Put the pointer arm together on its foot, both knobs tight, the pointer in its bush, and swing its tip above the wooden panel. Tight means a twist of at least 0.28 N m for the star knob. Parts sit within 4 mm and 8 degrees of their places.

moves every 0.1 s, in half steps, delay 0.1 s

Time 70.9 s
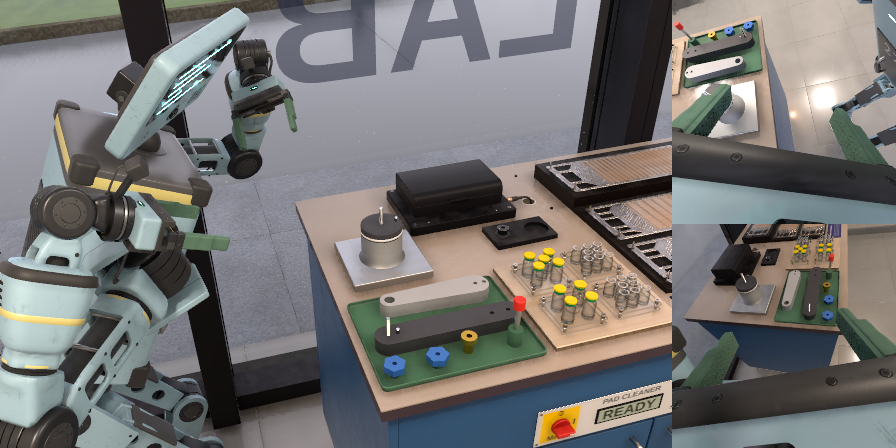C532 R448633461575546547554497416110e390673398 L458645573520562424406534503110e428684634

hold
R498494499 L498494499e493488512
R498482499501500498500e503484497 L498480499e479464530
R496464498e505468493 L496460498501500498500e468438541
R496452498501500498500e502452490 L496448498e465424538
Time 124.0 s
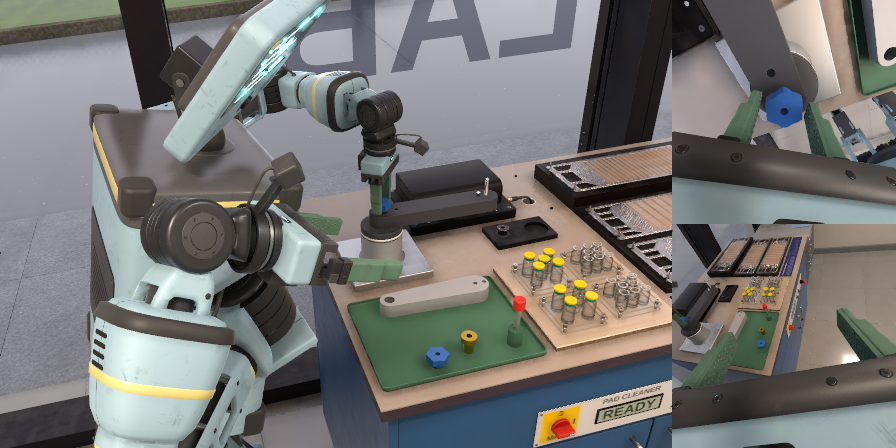C532 R506607405577543548554496416110e445645337 L517679554501600500465500406048e456627602

L500500500500450500500
L500500500500420500500
L500500500500396500500e500492500
L500500500500388500500
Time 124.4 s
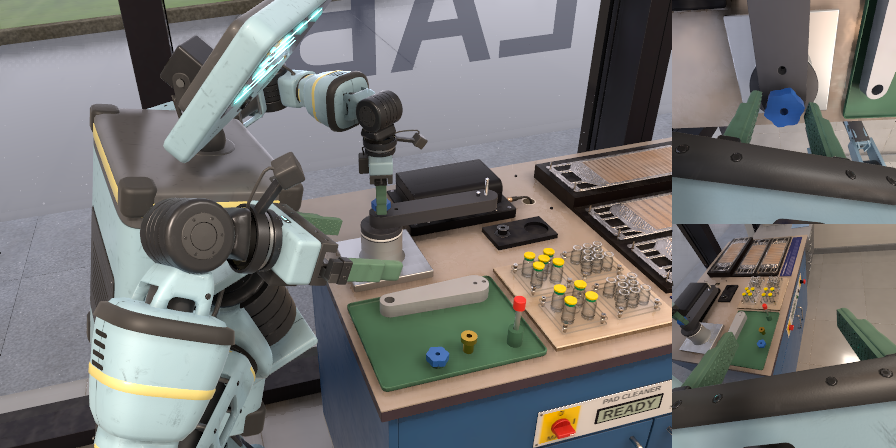C532 R506607405577543548554496416110e445645337 L518679554501600500520500402048e456626602

L500500500499386502500
L500498500499386502500e498492499
L500500500500386500500
L500500500502386501500
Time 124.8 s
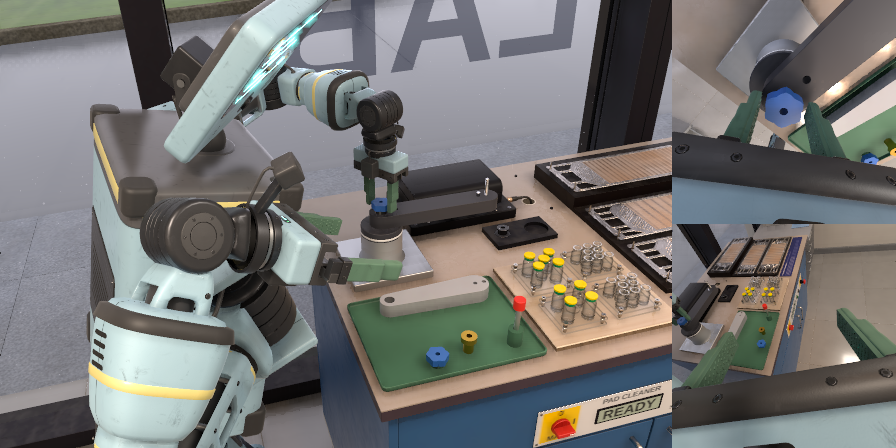C532 R506606405577543548554496416110e445645337 L518679554501600500586499450048e456625602

L498502499499384502500e501492498
L500500500500384500500
L500498500500386500500
L500500500500386500500e500492500
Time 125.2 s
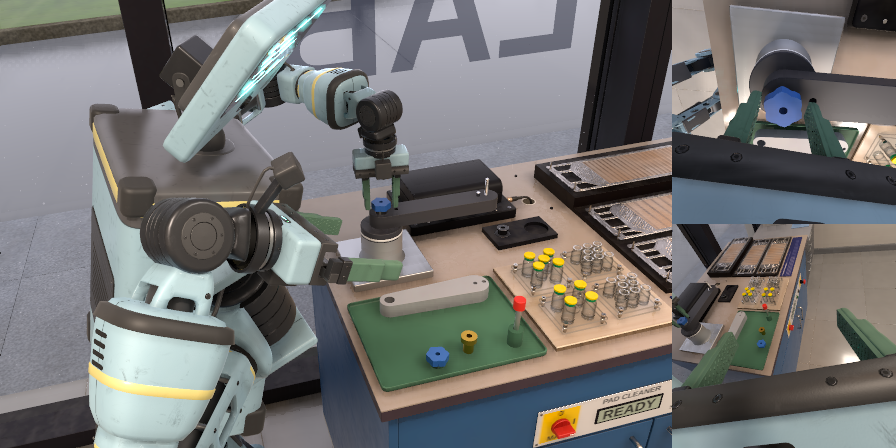C532 R506607405577543548554496416110e445645337 L517679554501600500595499532048e456624602

L500500500500384500500
L500500500499386502500
L500498500499386502500e499490497
L500500500500384500500
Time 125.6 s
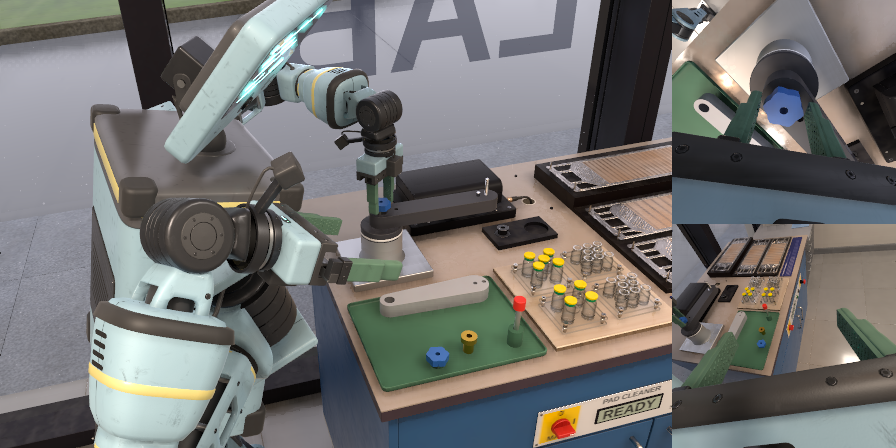C532 R506607405577543548554496416110e445645337 L517679554501600500538500593048e456622602

L500500500500384500500
L500502500499386502500e501492498
L500500500500386500500
L500498500500386500500
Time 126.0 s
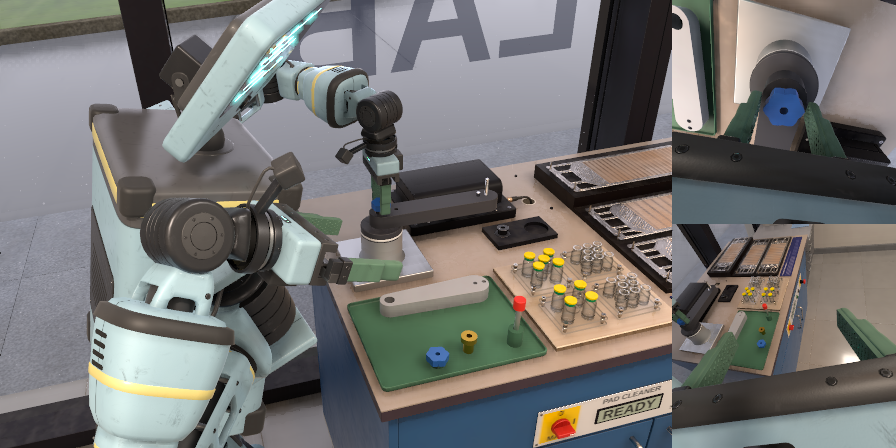C532 R506607405577543548554496416110e445645337 L518679554502600500454501589048e456620601

L500500500500386500500e501488498
L500500500500386500500
L498500499499386502500
L500498500500388500500e499488497
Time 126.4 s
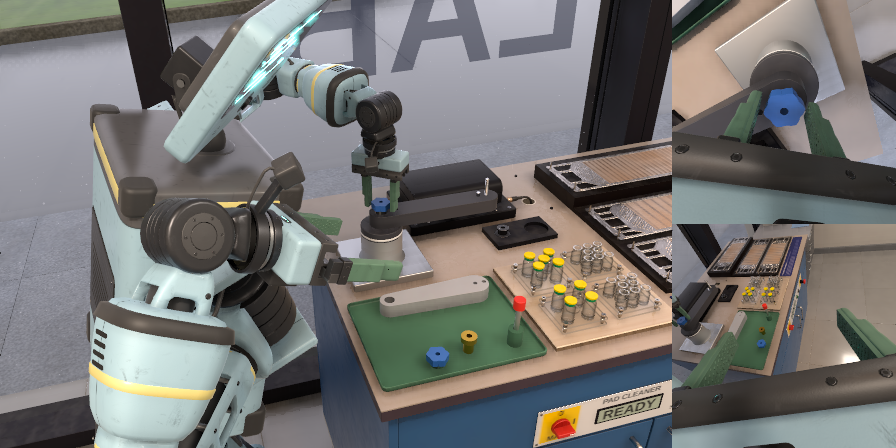C532 R506607405577543548554496416110e445645337 L517679554501600500403501525048e456618601

L500500500500406500500
L500500500500430500460
L500502500500460500460
L500500500500486500460
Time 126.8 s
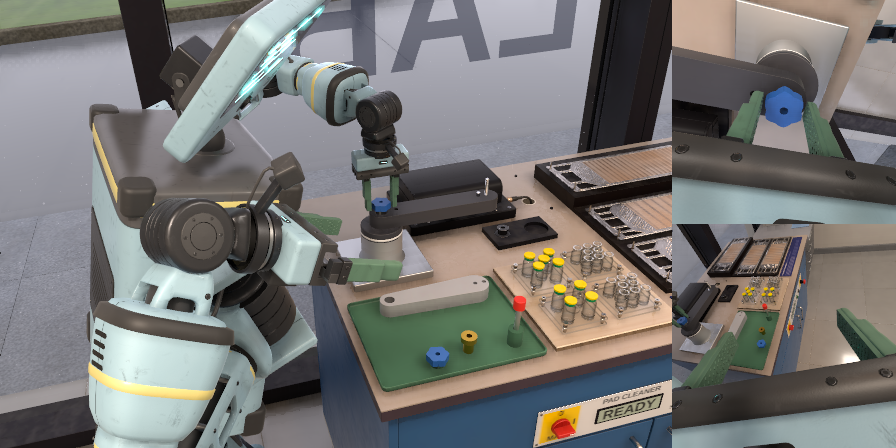C532 R506607405577543548554496416110e445645337 L517679554501600500404501471038e456617601

L500500500500498500490
L500500500500500500490
L500500500500500500490
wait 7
L500502500
hold
hold
L500502500500538500500
L500502500500576500500e499504502
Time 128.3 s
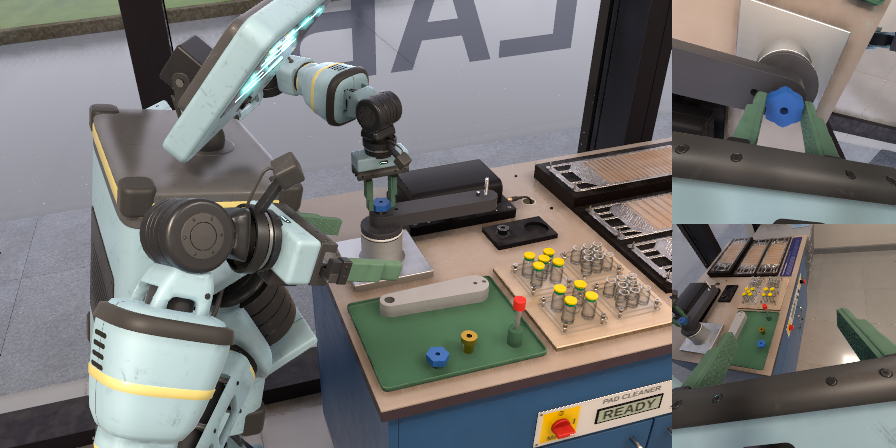C532 R506607405577543548554496416110e445645337 L517679554501600500402501480038e456617601

L500502500500600500500
L500502500500610500500
L500502500500614500500e502508501
L500502500500614500500
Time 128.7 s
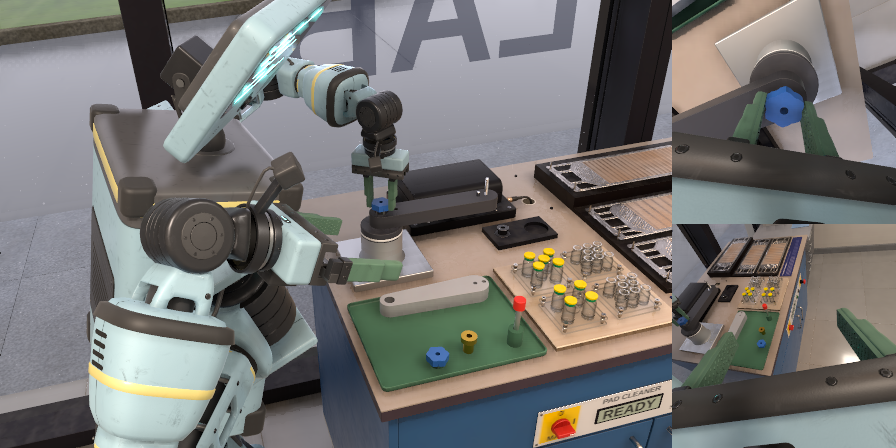C532 R506607405577543548554496416110e445645337 L518679554501600500417501556038e456619601

L500502500500614500500
L500502500500614500500e499508502
L500502500498616499500
L500502500498616499500
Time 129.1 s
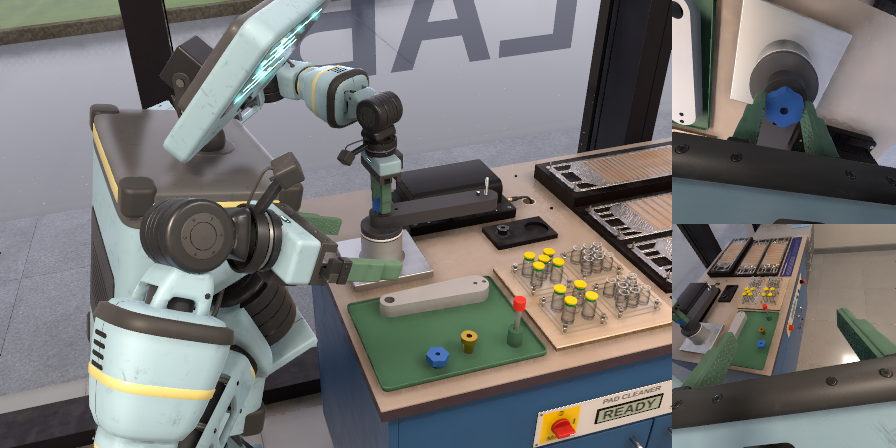C532 R506607405577543548554496416110e445645337 L518679554501600500487500599038e456621602

L500502500498614499500e499506502
L500502500498614499500
L500502500498616499500
L500502500498616499500e499508502
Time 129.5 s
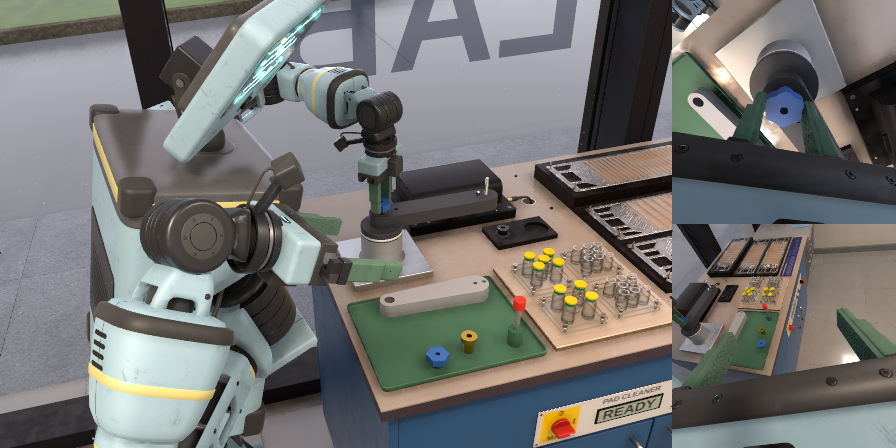C532 R506607405577543548554496416110e445645337 L517679554501600500567499575038e456623602

L500502500498614499500
L500502500500614500500
L500502500500616500500e499508502
L500502500500614500500
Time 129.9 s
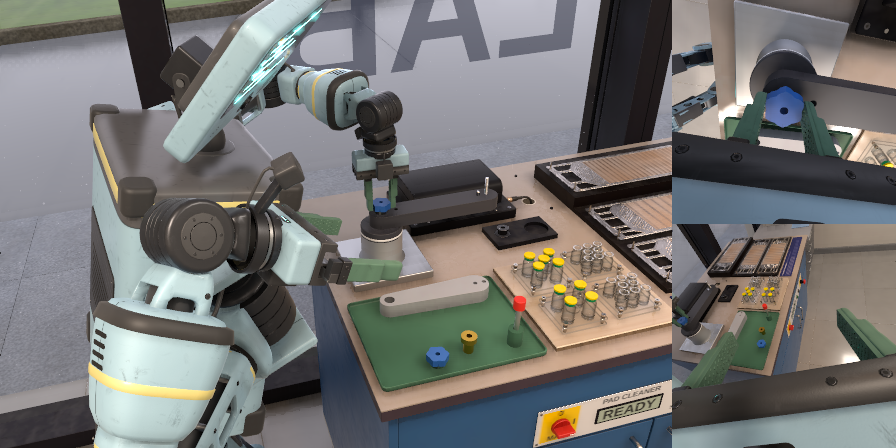C532 R506607405577543548554496416110e445645337 L517679554501600500600499499038e456624602

L502502501500614500500
L502502501500616500500e500506500
L502502501500614500500
L502502501500604500500
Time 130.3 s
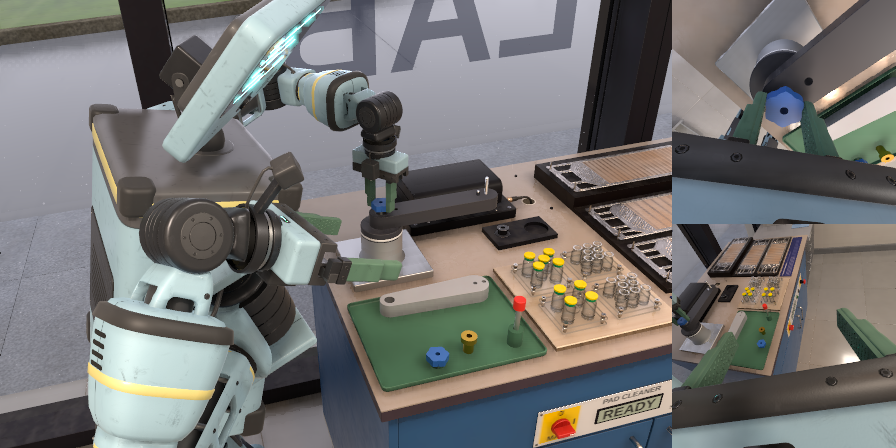C532 R506606405577543548554496416110e445645337 L517679554501600500565500424038e457625602

L502502501500590500500e499502502
L502502501500566500500
L502502501500542500500
L502500501500522500500
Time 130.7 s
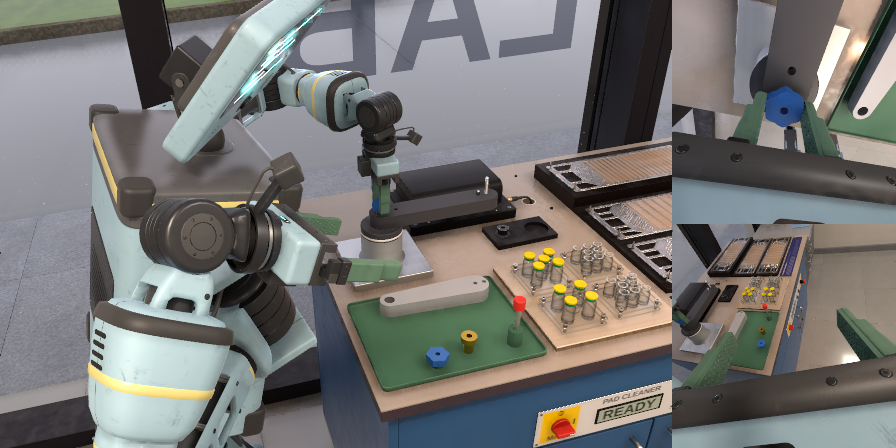C532 R506607405577543548554496416110e445645337 L517679554501600501521500402038e457626602

L502500501500510500500
hold
hold
L502500501500504500520
hold
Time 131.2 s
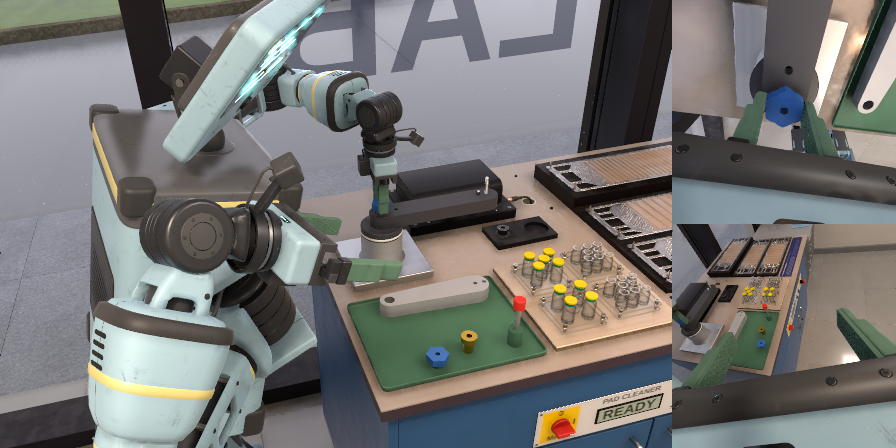C532 R506607405577543548554496416110e445645337 L517679554501600501518500402038e457626602

hold
hold
L500496500
L500480500
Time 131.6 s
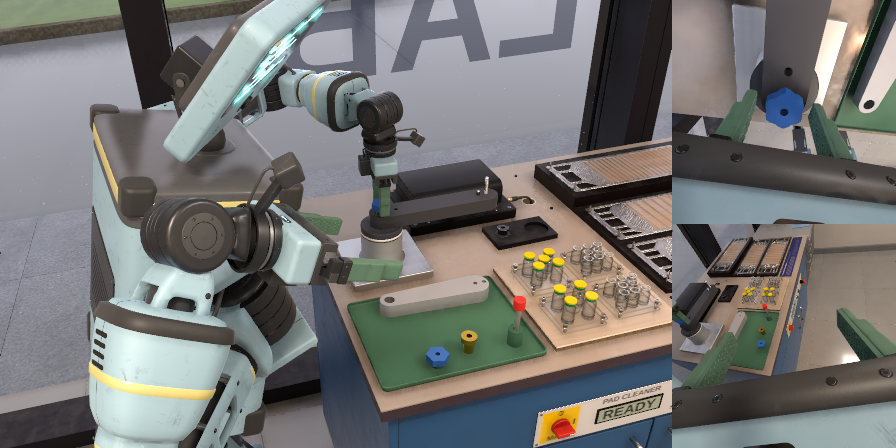C532 R506607405577543548554496416110e445645337 L518679554501600501516500401058e457626602

L500460500
L500444500
L500436500
L500444500
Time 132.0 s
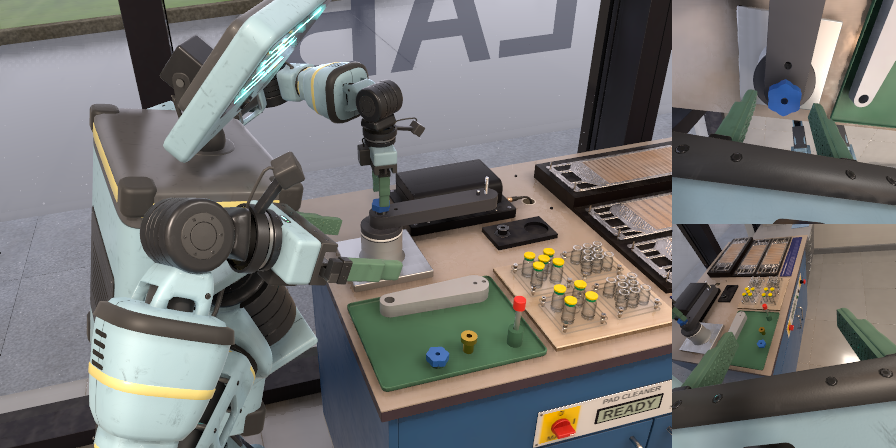C532 R506607405577543548554496416110e445645337 L517670554501600500516500401058e456621601

L500460500e500476496
L500480500
hold
hold
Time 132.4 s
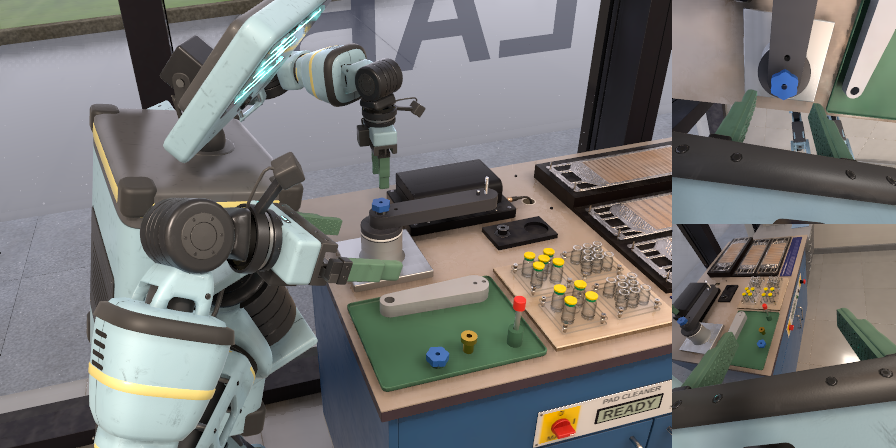C532 R506607405577543548554496416110e445645337 L517662554501600500516500401058e456618601

B500500499
B500500493
B500501483
B500502471
B500502461
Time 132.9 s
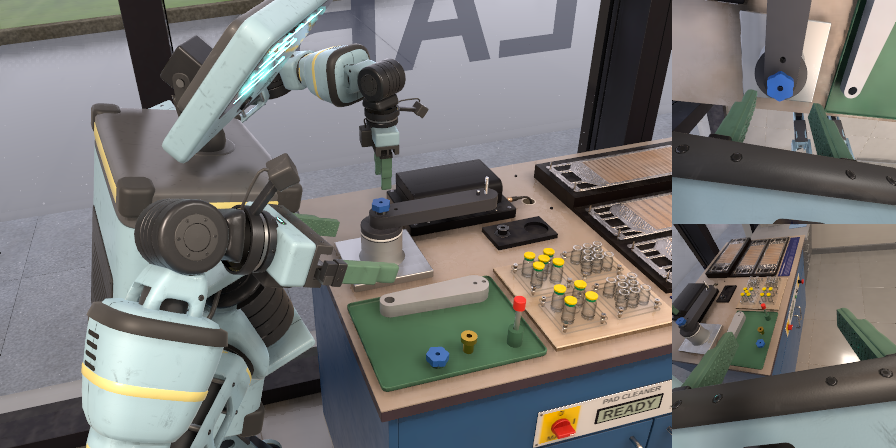C532 R504607402578543545551496414110e439645337 L520663551501600500513500401058e462618600

B500502451
B500503442
B500504434
B501504428
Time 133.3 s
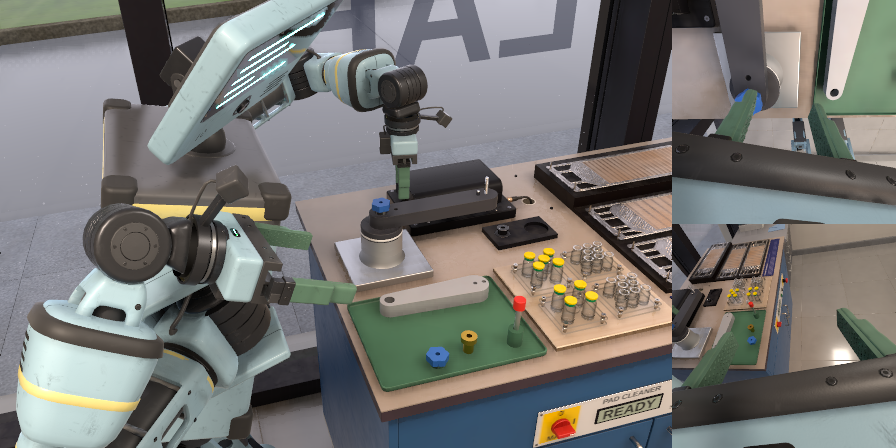C532 R492607393584543532537496407110e416645339 L531663538501600500497500400058e483618595

B501504424
B500504422
B500503422
B501503422
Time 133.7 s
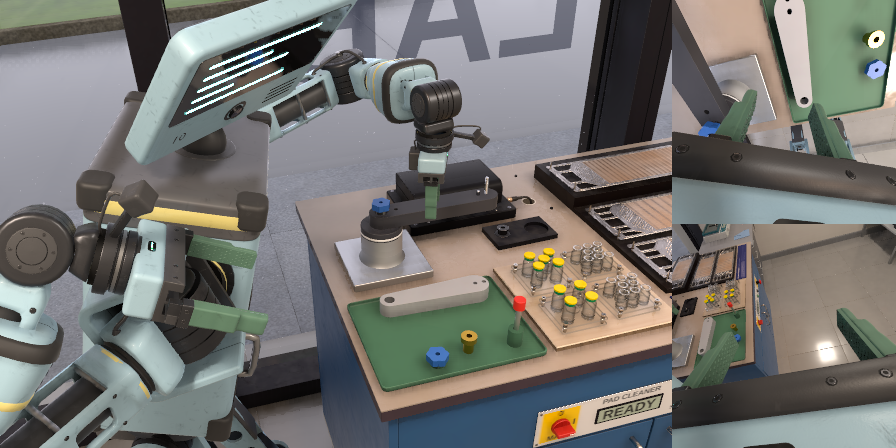C532 R472607384589543512515496401110e385645349 L544663516501600500475500403058e510618581

B501504425
B500504430
B500503435
B500503443
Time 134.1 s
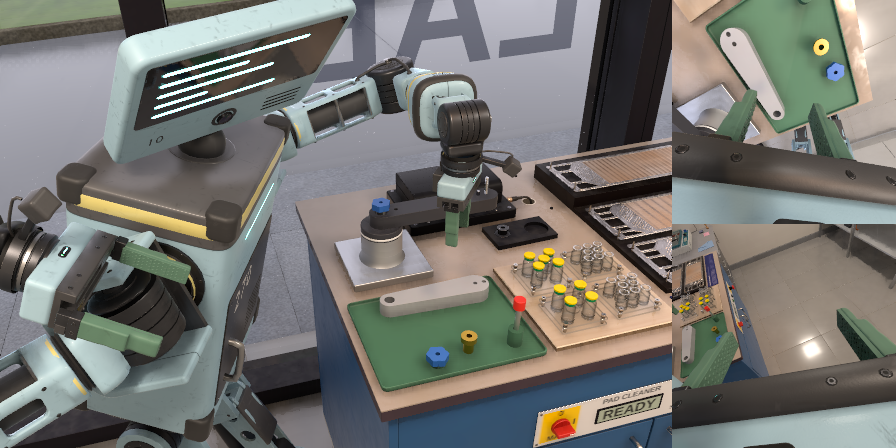C532 R452607380590543492493496400110e360645363 L550663492501600500454500411058e531618564

B500502452
B500502463
B500501473
B500501484
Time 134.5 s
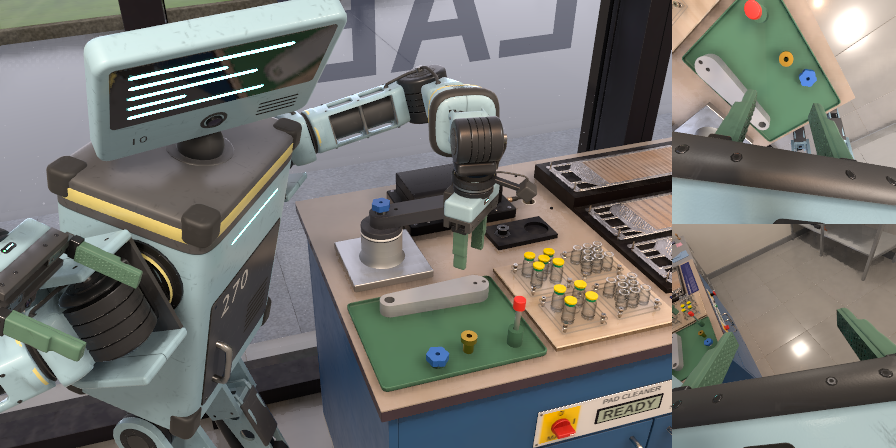C532 R439607379588543480480496402110e347645374 L552663477501600500443500418058e542618553

hold
hold
hold
hold
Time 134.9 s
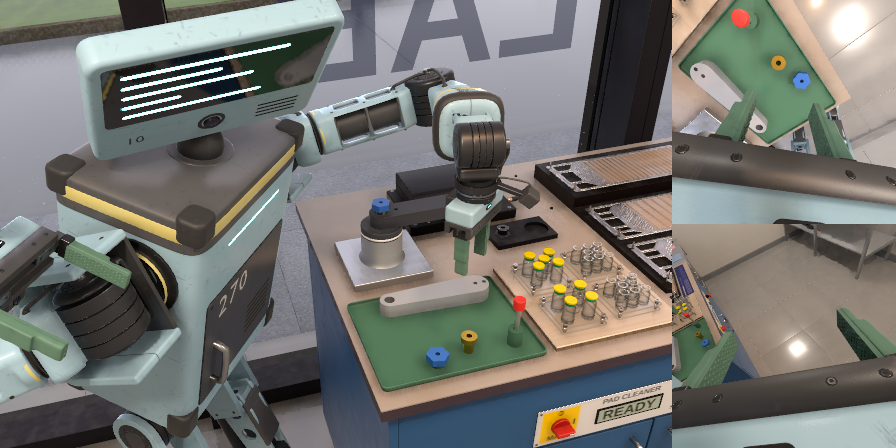C532 R437607379588543479478496403110e346645375 L552663476501600500441500419058e542618552

hold
L499516519502490496500
L496534542500478494511
L493552571500464489500
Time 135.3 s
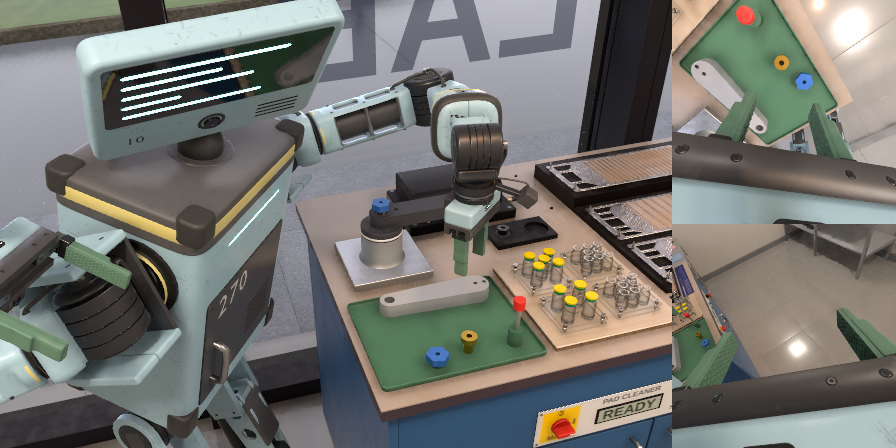C532 R437607379588543479478496403110e346645375 L551666480503600500448502415062e541620556

L492562589502454486500
L490566599500450483500
L489568601499450482500
L491574596496450483500e450532586
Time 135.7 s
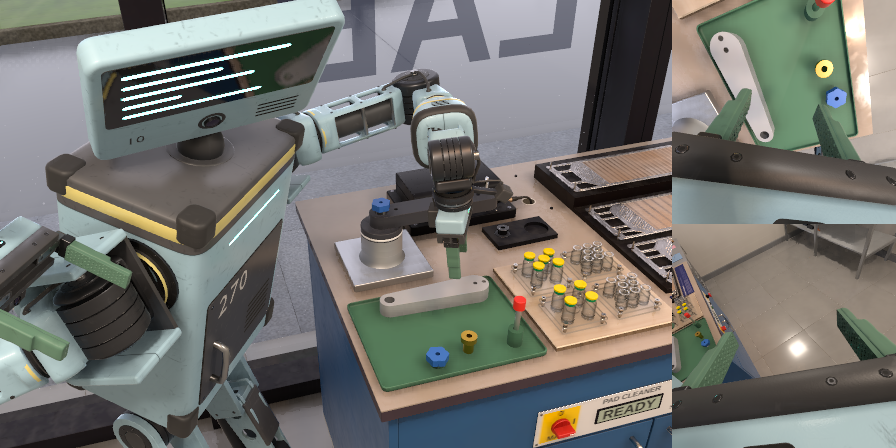C532 R437607379588543479478496402110e346645375 L550680500515599503482506402069e534627575

L493584586496450483500
L495582565495456485500
L497576544495462487500
L503562525496470490500
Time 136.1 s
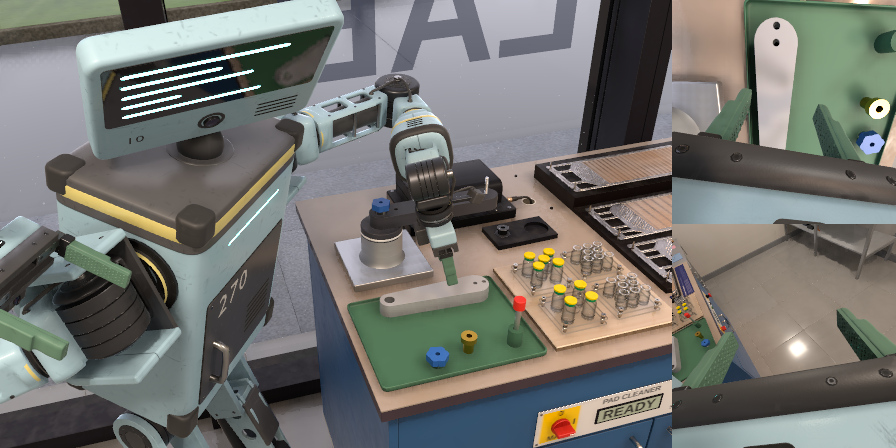C532 R437607379588543479478496403110e346645375 L549698515525597506515502401069e526635588

L506548511497480492500
L506526502498490495500
hold
L500500500
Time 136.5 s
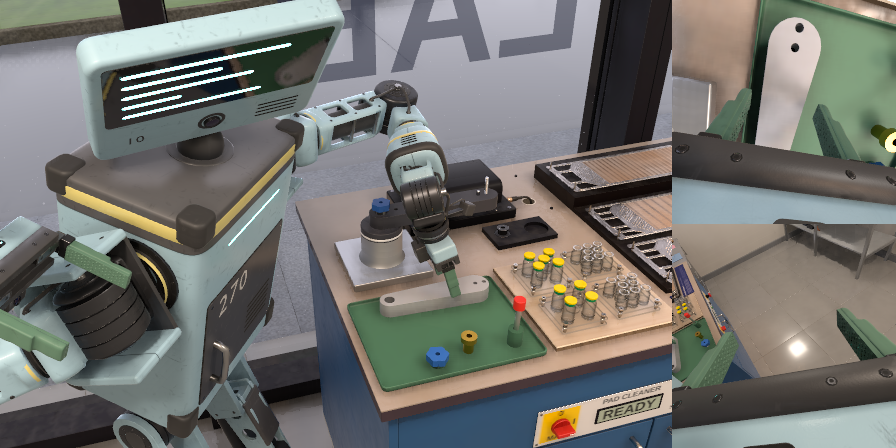C532 R437607379588543479478496403110e346645375 L550704516528596506525499403069e525638588

hold
L500502500
L500506500
L502508501
L502510501
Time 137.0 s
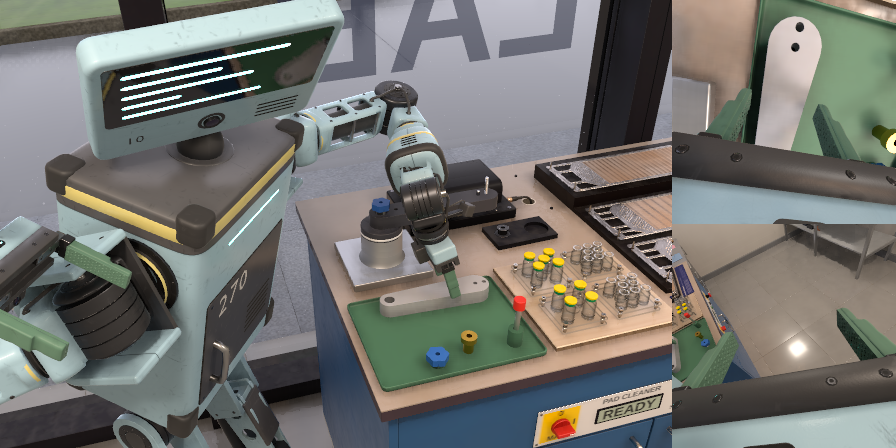C532 R437607379588543479478496403110e346645375 L550705517528596506525499403069e525638588

L502512501
L502512501
L502510501
L502510501
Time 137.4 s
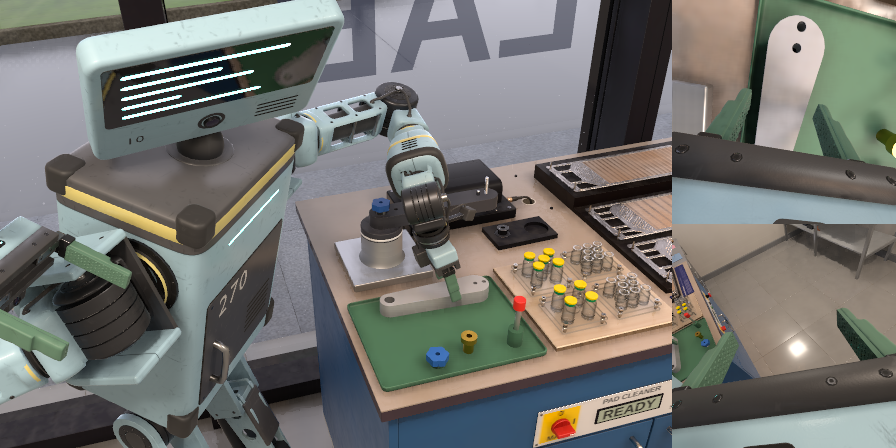C532 R437607379588543479478496403110e346645375 L551708517528596506525499403069e525639588

L502510501
L502510501
L502510501
L502512501
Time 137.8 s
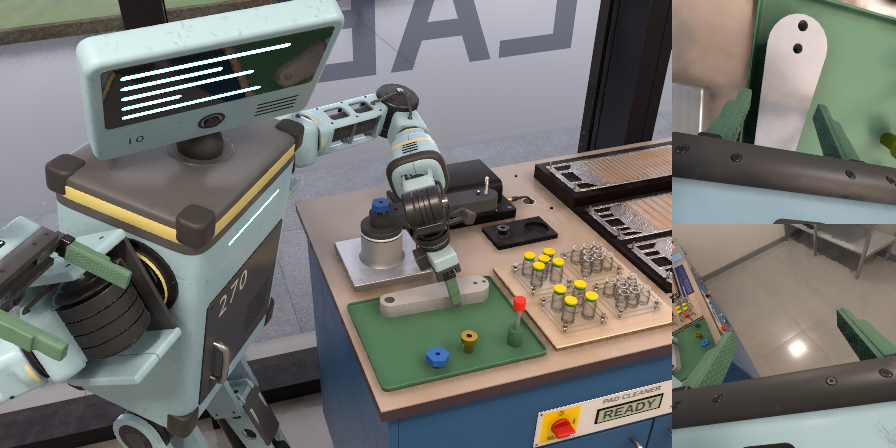C532 R437607379588543479478496403110e346645375 L551710517528596506525499403069e525640588

L502512501
L503508499
hold
L500500500
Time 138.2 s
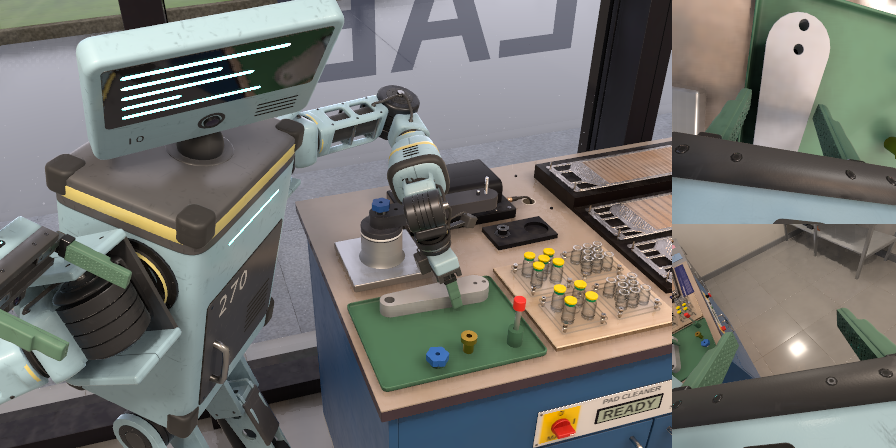C532 R437607379588543479478496403110e346645375 L551712517528596506525499403069e526640587

hold
L500500500500500500460
L500500500500500500460
L500500500500500500460
L500500500500500500460
L500500500500500500490
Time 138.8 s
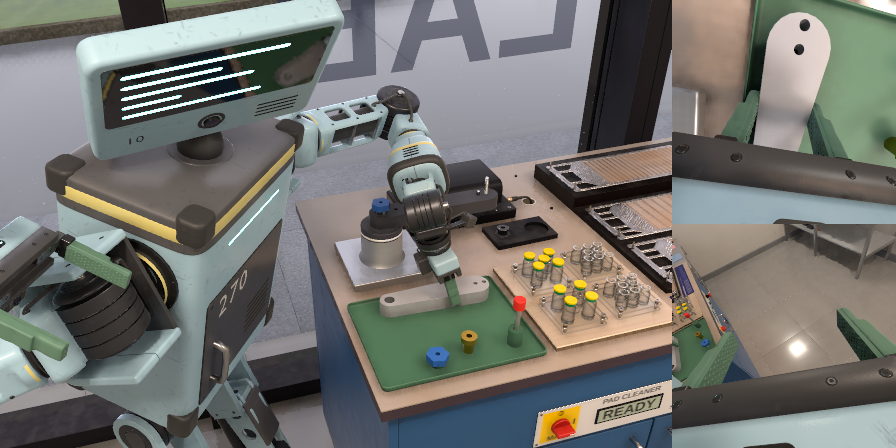C532 R437607379588543479478496403110e346645375 L551712517528596506525499403051e526640587

L500486500500500500490
L500464500500500500490e499480502
L503444503500492500500
L504434506502478501500
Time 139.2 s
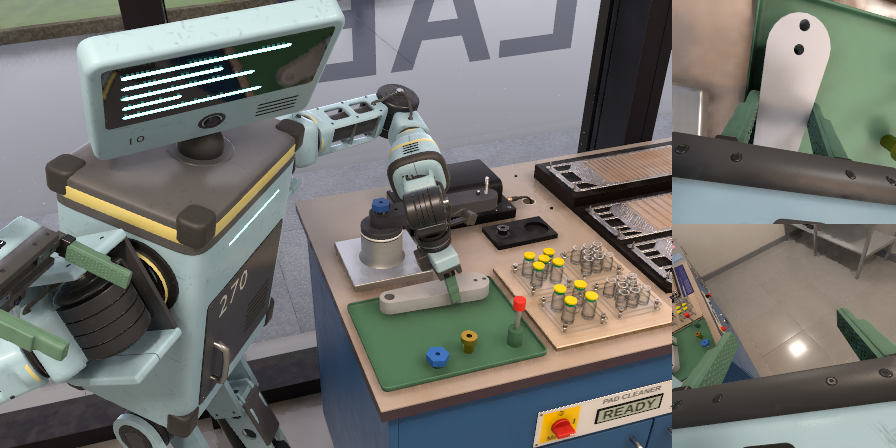C532 R437607379588543479478496403110e346645375 L552707517528596507525499403051e525637588

L511436511502460501500
L517444516502444501500
L521450522502434501500
L523452524502430501500
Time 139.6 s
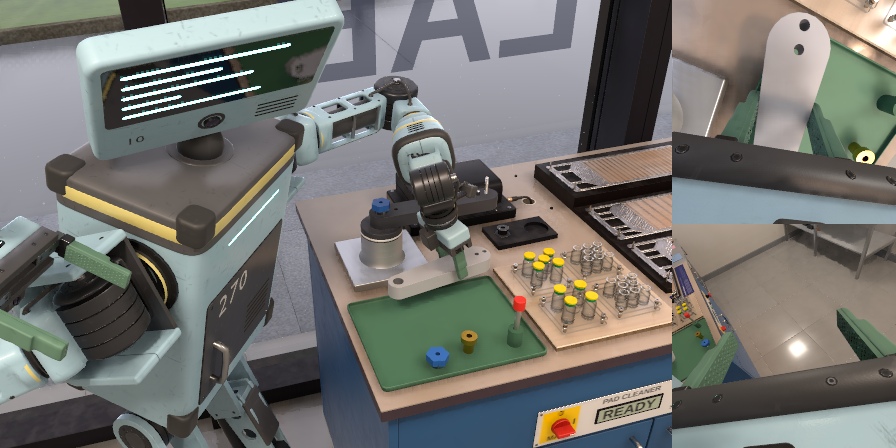C532 R437607379588543479478496403110e346645375 L554694520523596516556500417051e527633586

L522454526502430501500e508482490
L524456527501432498500e506480491
L526458526501432498500e505482493
L526458526500430500500
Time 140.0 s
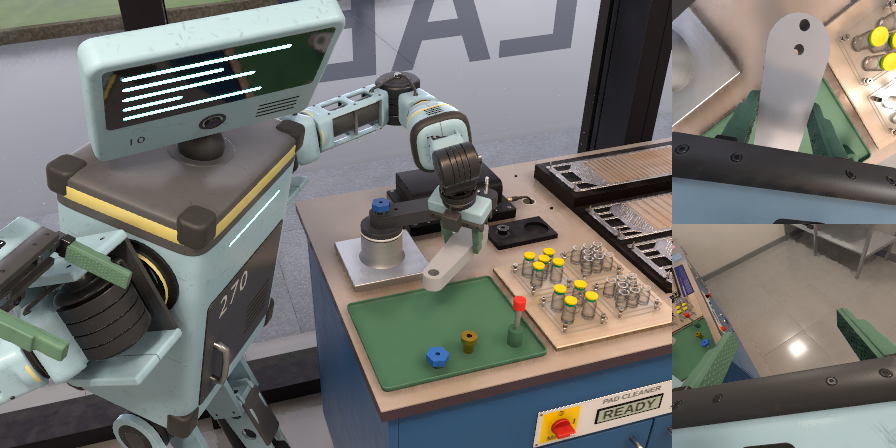C532 R437607379588543479478496403110e346645375 L559684526513596525590500456051e528630585

L527460528502430501500
L529462529502430501500
L529466529500432500500
L531466530501432498500
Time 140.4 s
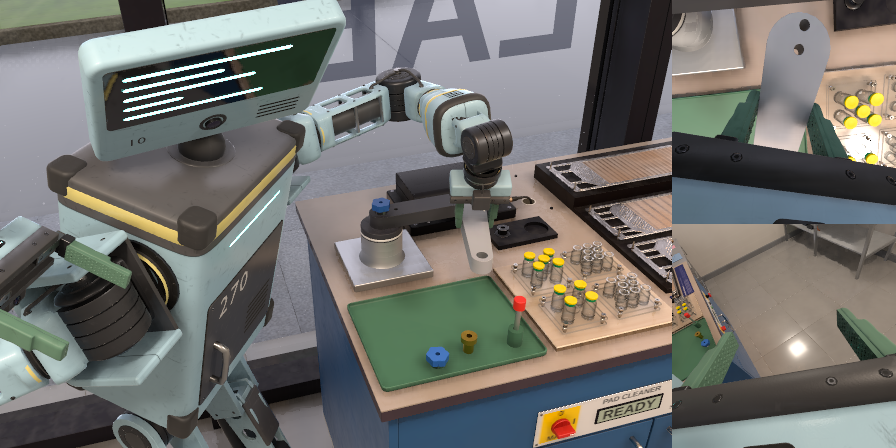C532 R437607379588543479478496403110e347645375 L565676532497596528600501508051e529628584

L531468530501432498500e500478496
L532470528500430500500e500472494
L534470527500430500500e500476494
L534474529500432500500e500478496
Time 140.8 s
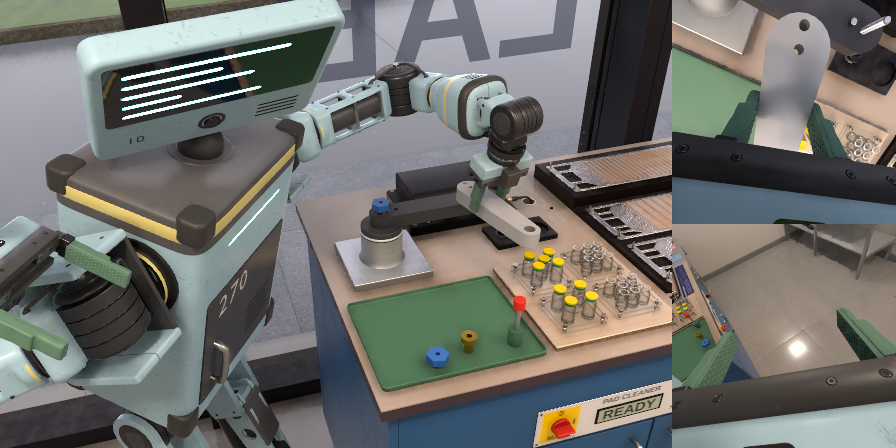C532 R437607379588543479478496403110e346645375 L571669538484596522582501557051e529624582

L537472530501432498500e500478494
L537476530501432498500e503488493
L538478528501432498500e506494491
L540484529501432498500e506498491
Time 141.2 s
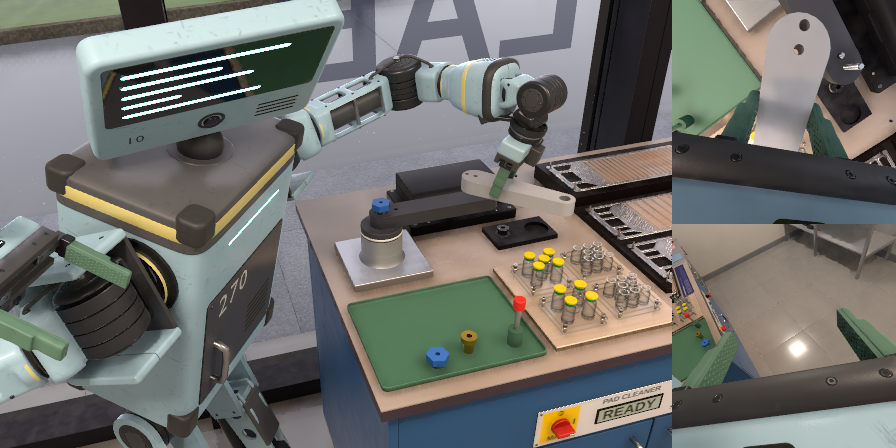C532 R437607379588543479478496403110e346645375 L579664545475596511543501590051e530620581

L542494530501430498500e506502491
L542504530501430498500e506502491
L537514526501440498500e505508493
L528512520501454498500e504506495
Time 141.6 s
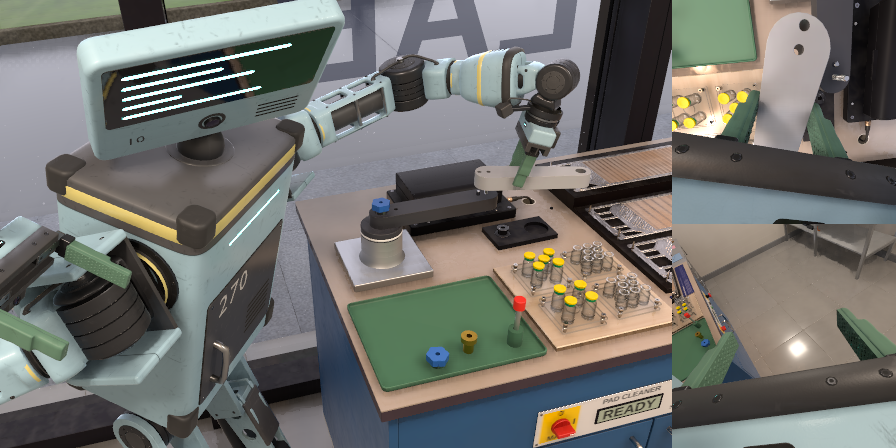C532 R437607379588543479478496403110e346645375 L588664551473596497492501600051e531621579

L517508511501472498500
L507504505500488500500
hold
hold
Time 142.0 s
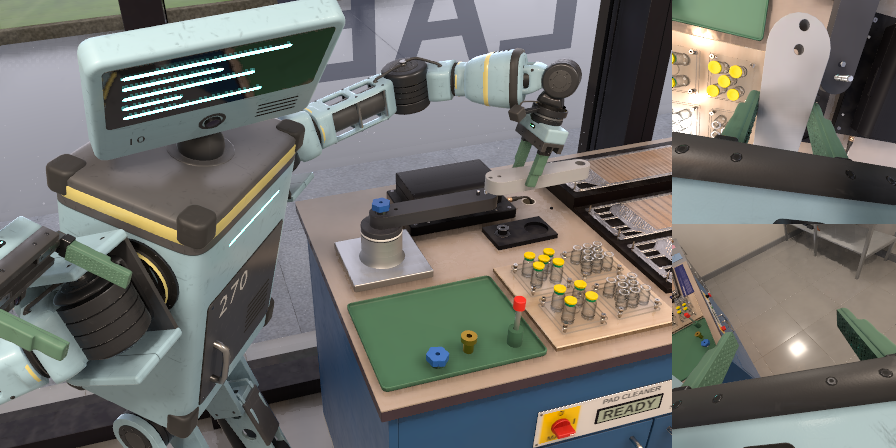C532 R437607379588543479478496403110e346645375 L591666553474596492474501597051e532622578

L499498502
L497498518
L495498539501500498500
L494498556
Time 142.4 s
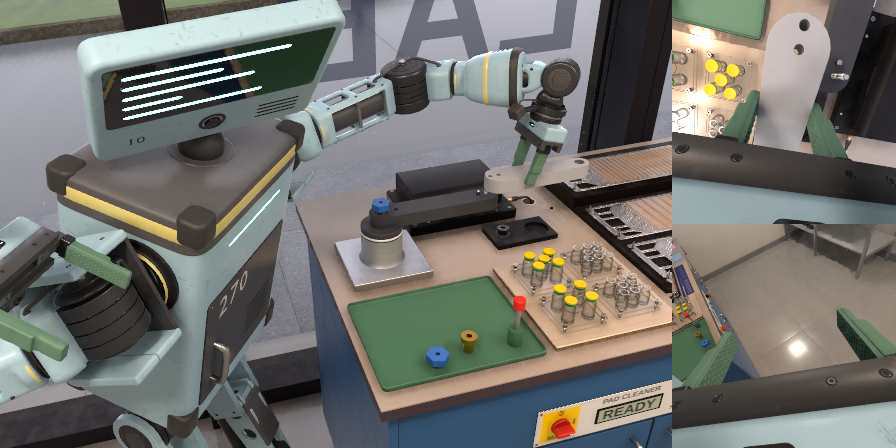C532 R437607379588543479478496403110e346645375 L591665557474596492475501597051e530622580

L494500562
L493500560
L493502553
L496506535
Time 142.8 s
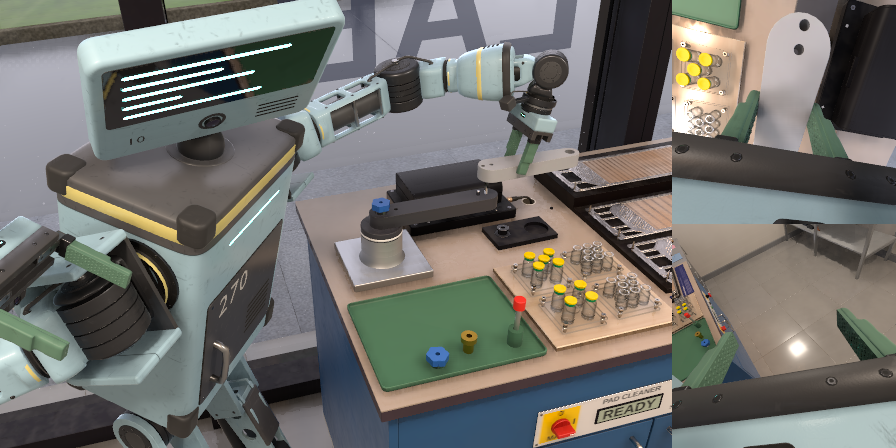C532 R437607379588543479478496403110e346645375 L589666570475596492475501597051e527623584

L497512518
hold
L500502500
hold
